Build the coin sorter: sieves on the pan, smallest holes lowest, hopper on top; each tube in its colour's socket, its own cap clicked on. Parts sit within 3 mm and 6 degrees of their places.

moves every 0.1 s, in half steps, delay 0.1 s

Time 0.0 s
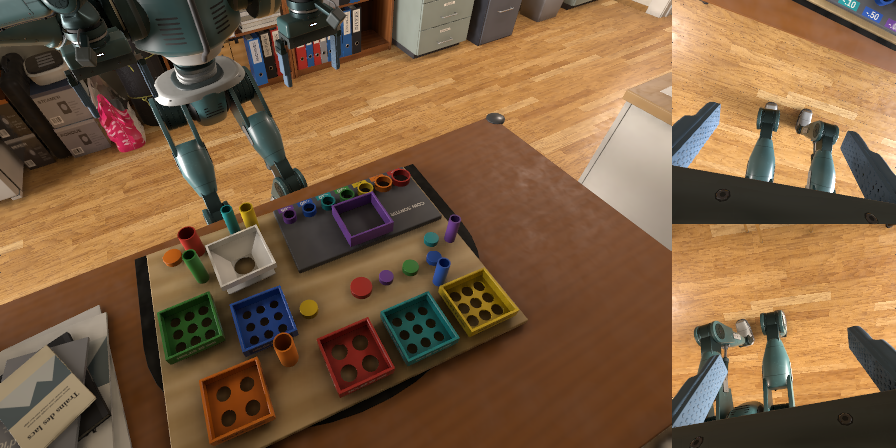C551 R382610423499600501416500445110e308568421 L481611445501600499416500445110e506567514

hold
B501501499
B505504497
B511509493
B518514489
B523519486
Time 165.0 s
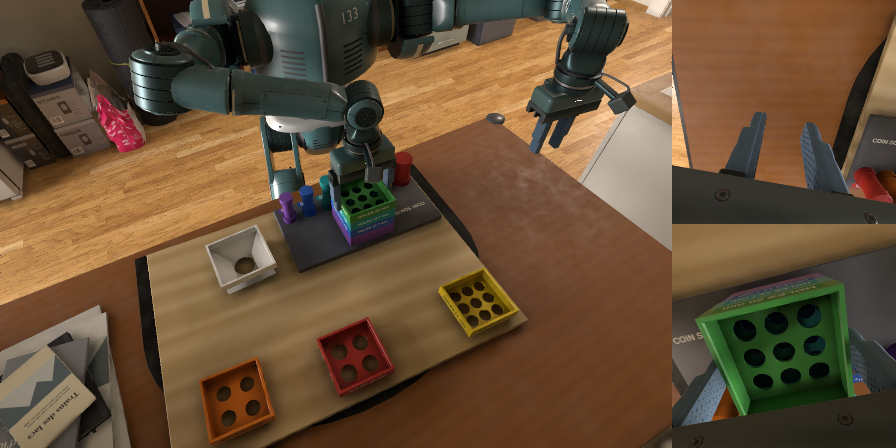C551 R504644382500600501408500461099e431573378 L593625394501600499405501469033e613585464

R498498500 L477522459500498500540
R498474498 L464532439500496500540e483488438
R494448497 L455538425500496500540
R483424495 L450540418500496500540
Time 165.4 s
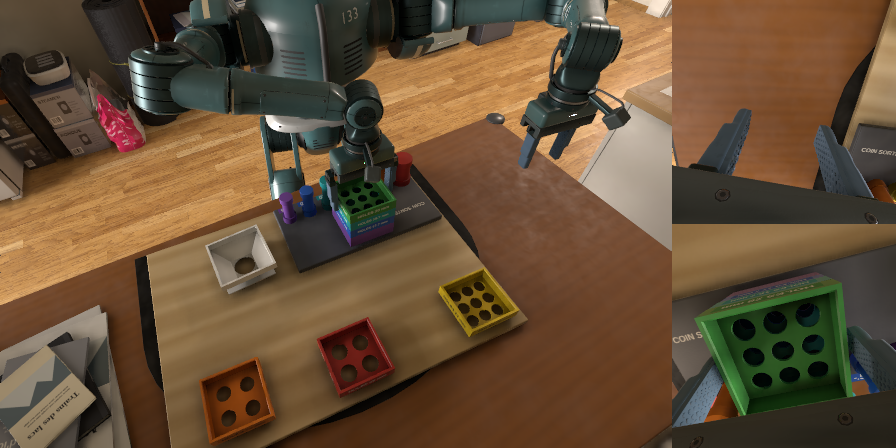C551 R503641382500600500408500461109e430571379 L587630384501600500406501467067e610583452

R465414492 L450542416500496500538
R440424485 L450544414
R418444479 L448544416498496500500
R405470477e408492516 L450542418498496500500
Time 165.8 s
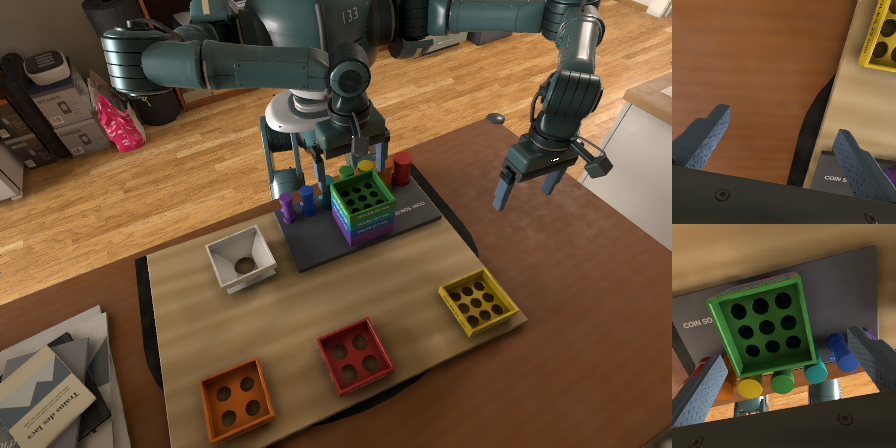C551 R494625380500600500408500461109e417565382 L577639367501600500406501465103e601585434

R399488476e403500519 L450542416498496500500
R395496473e402510523 L450542414500496502500
R393500473e404518527 L448544416500496500500
R395502473e411520533 L450544416498496500500
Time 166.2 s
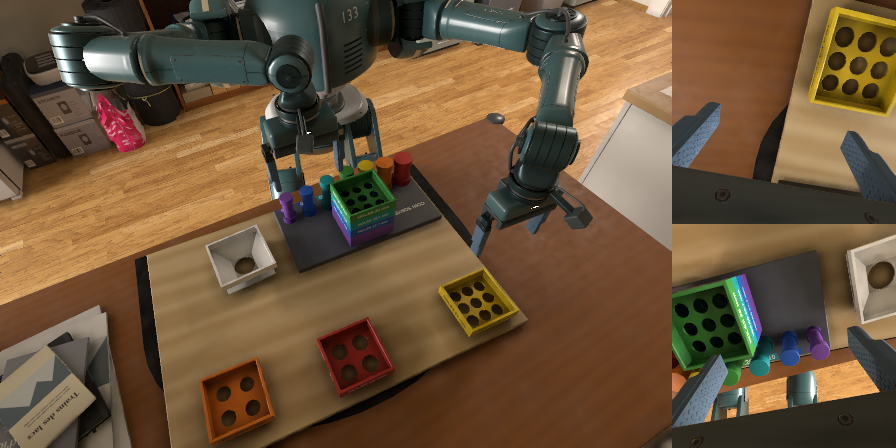C551 R473622375500600501408500461109e397567386 L567647349501600500407501462110e587589418

R395502473 L453544421498496500500
R397502473 L463540436
R401504474 L472534452498498500500
R420510482 L486520475
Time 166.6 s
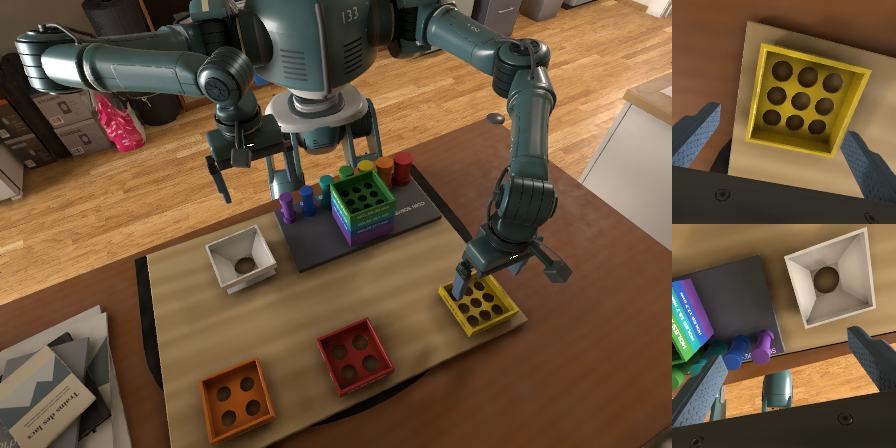C551 R452623369501600501408501461109e379573395 L558656335501600500408501460110e570595407

R440514485
R469512492
hold
hold
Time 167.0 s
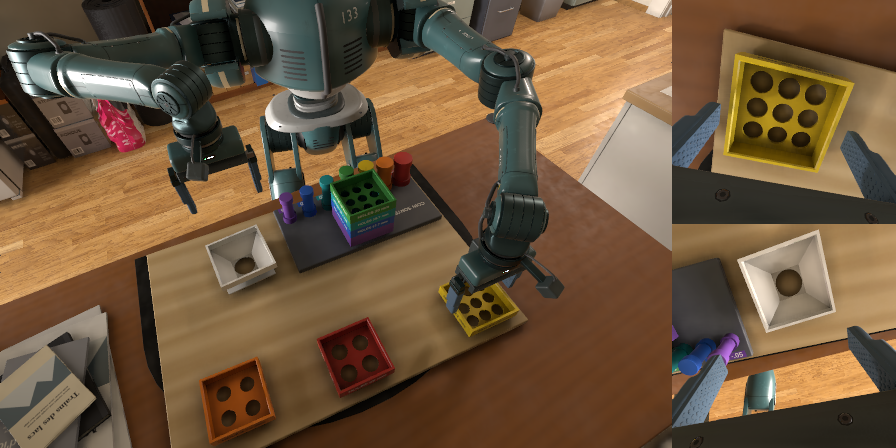C551 R441625367500600501408501460109e373576398 L557657333502600499409501459110e569595406

hold
hold
hold
R502498500
hold
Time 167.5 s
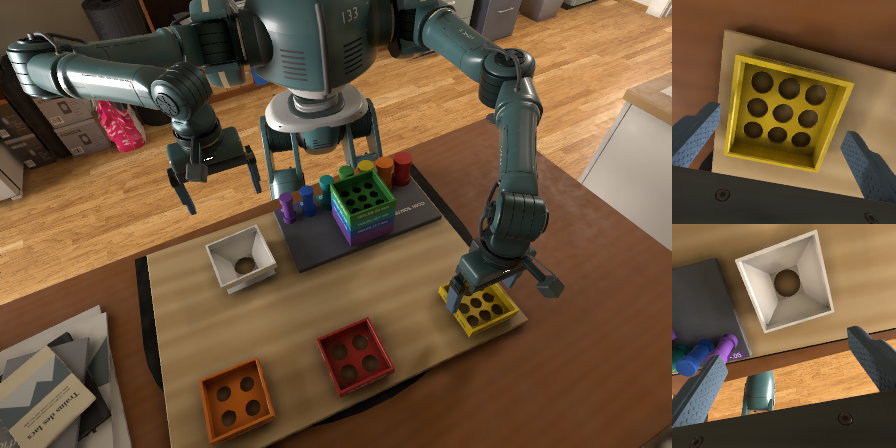C551 R441625367500600501408500461109e374576398 L557657333502600499409501460110e569595406

hold
hold
L502508500
L502518500
L502528500
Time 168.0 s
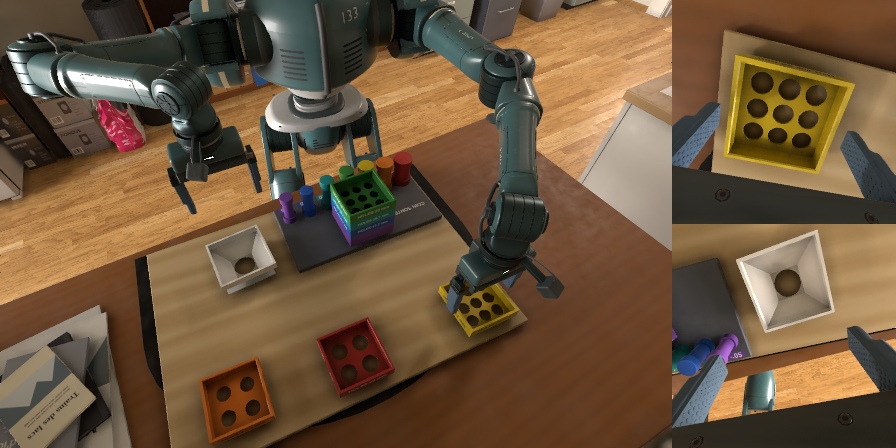C551 R441625367500600501408500461109e374576398 L558659333502600499409501459110e569596406

L500532500
L498528500
L498520500
hold
